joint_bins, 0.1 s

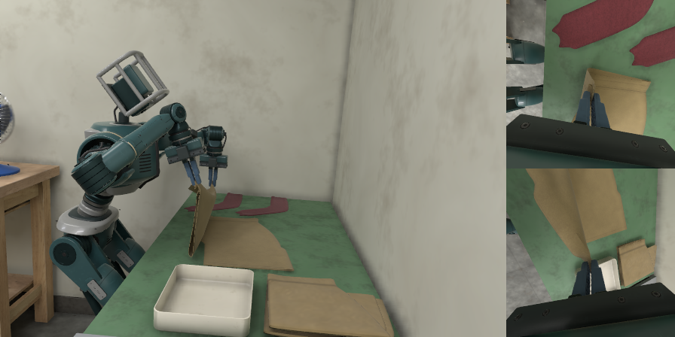R joints 99 75 -60 130 -81 105 -35, 358 -297 265, 36 1 -93, 93 0 36, 5. L joints 93 43 -79 123 100 -100 -9, 353 136 153, -1 0 -100, 100 0 -1, 5. Torso joints 296. Base. Camera 559 -1478 551, -3 98 -20, 100 4 7

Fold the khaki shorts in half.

126 128 127 127 126 126 127 7 127 127 127 125 128 128 125 7 128 128 128 128
